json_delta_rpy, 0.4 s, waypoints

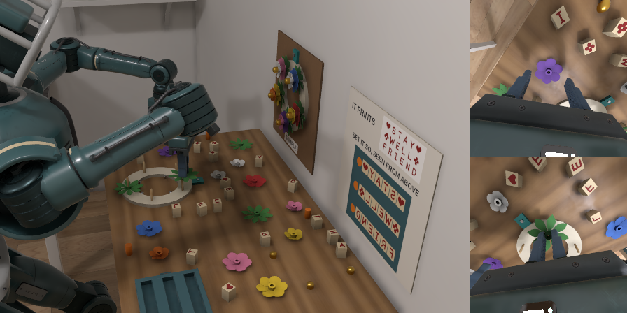R 424 56 69, 0 0 -100, -54 -84 0, 13. L 459 287 49, 0 0 -100, 36 -93 0, 67. Base. Camera 28 -1060 753, 39 79 -48, 90 -43 1

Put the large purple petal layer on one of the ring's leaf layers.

{"right": {"position": {"x": -4.8, "y": 1.7, "z": -3.9}, "grip": 0.09}, "base": {"forward": -0.1, "left": 0.1, "turn_left": 0.0}}
